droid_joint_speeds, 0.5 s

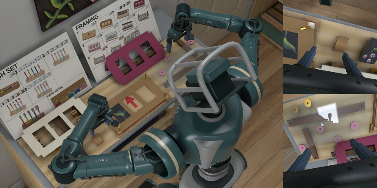R joints 84 60 -77 102 -91 98 -139, 456 -308 129, 0 0 -100, 0 100 0, 107. L joints 86 59 -95 122 -97 84 -117, 381 226 56, 2 0 -100, 0 100 0, 72. Torso joints 384. Base. Camera -326 693 1588, 39 -39 -83, -67 -74 3

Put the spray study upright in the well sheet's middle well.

[0.00, 0.00, 0.00, 0.00, 0.00, 0.00, 0.00, 0.03, -0.05, 0.68, 0.05, -0.06, 0.05, -0.04, -0.75, 0.35, 0.000, 0.000, 0.000, 0.000]
